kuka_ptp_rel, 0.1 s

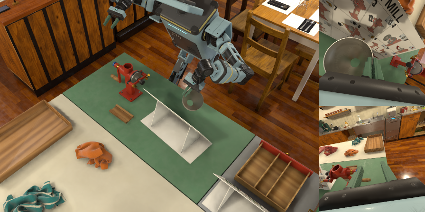R joints 134 78 -77 137 -119 66 57, 500 -294 364, 91 16 -39, 17 -99 0, 51. L joints 98 66 -43 100 -89 93 49, 539 381 246, 35 -29 -89, 23 -89 38, 5. Torso joints 399. Base. Camera 1479 1058 1501, -47 -44 -76, -68 73 0

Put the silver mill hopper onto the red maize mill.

L: PTP_REL {A1 1.51, A2 -2.80, A3 0.55, A4 -0.78, A5 0.62, A6 0.12, A7 -4.20}
L: GRIP(0.0)
